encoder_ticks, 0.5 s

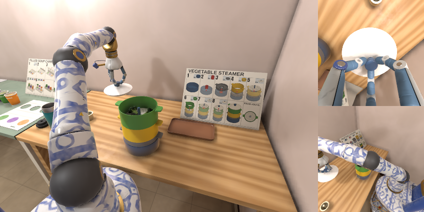R joints -41 48 -44 49 33 88 -2, 612 242 219, 8 5 -100, 98 20 9, 25, tips 0 -20 145, 18 10 145, -18 10 145. Torso joints 437. Base. Camera -88 -261 540, 81 29 -51, 32 -95 -3
1578,2592,1542,2601,2428,3044,2022,25,0,-20,145,18,10,145,-18,10,145,437,0,0,2048

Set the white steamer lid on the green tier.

1485,2380,1479,2856,2326,3012,1947,10,0,-5,137,-2,-1,134,2,0,133,437,0,0,2048
